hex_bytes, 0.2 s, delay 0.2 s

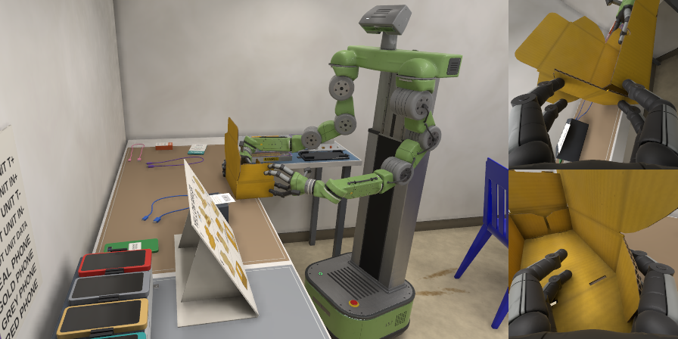R -69 635 1628, -26 25 -93, -96 -1 26, 77, tips 18 -46 147, 18 47 147, -18 48 146, -18 -43 146. L 84 576 1416, -88 3 48, 24 89 38, 85, tips 19 51 147, 18 -50 147, -18 -50 147, -18 49 147. Base. Camera 1464, 1 35 93, 100 -3 0

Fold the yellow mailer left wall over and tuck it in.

8008008008008008006908008008008008008008007F07FF8007EC80D80F80381C78D8488625BE7FE7C97FF80084480180083F8008007BA7FB800800800
